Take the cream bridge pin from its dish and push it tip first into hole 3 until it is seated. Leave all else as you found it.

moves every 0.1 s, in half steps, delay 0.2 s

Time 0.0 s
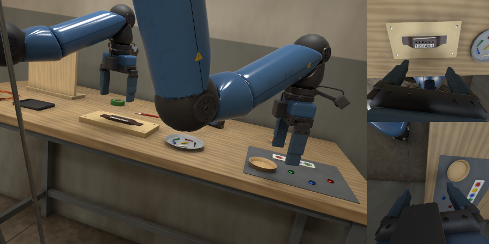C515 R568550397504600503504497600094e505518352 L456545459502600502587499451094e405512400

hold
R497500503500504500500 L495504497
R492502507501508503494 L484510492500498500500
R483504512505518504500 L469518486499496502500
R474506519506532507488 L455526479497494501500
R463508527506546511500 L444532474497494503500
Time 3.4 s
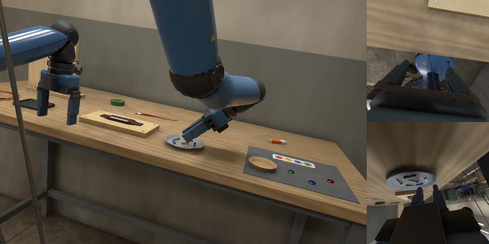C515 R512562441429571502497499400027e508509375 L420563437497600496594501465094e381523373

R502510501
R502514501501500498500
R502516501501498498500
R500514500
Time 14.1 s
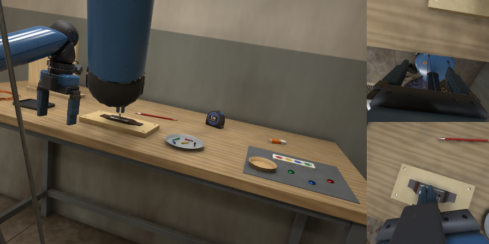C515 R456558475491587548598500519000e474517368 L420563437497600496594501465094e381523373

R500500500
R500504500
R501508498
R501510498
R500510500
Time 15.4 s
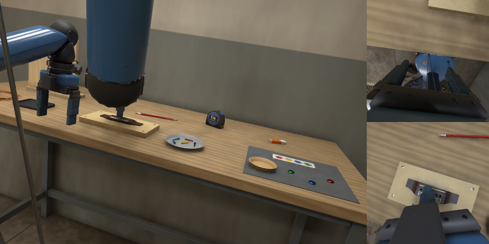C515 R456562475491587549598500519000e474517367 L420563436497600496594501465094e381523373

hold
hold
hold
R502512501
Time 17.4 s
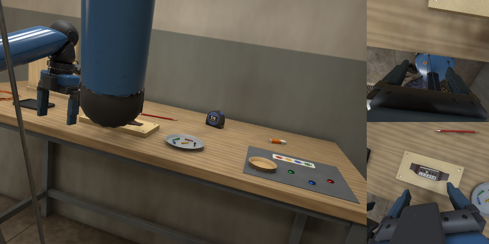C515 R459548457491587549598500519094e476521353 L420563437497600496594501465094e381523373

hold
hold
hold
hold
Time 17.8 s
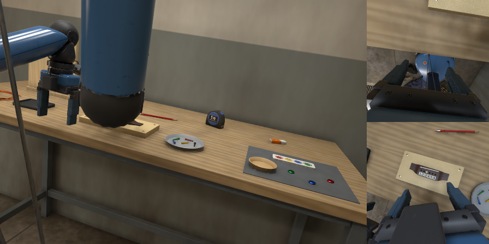C515 R459548457491587549598500518094e476521353 L420563437497600496594501465094e381523373

done
